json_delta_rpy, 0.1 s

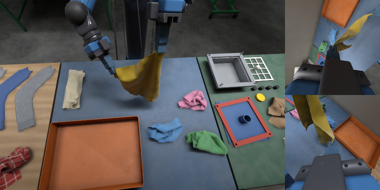R 444 -85 254, 59 50 -63, 79 -53 32, 2. L 454 81 400, 55 2 -83, -79 -31 -53, 2. Base. Camera 738 10 704, -39 5 -92, 0 100 6

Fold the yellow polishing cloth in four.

{"right": {"position": {"x": -3.3, "y": -3.1, "z": 6.7}, "rotation": {"roll": -2.3, "pitch": 0.6, "yaw": 1.3}, "grip": 0.00}, "left": {"position": {"x": -3.4, "y": 2.2, "z": -2.5}, "rotation": {"roll": -0.6, "pitch": 0.5, "yaw": -1.3}, "grip": 0.00}}
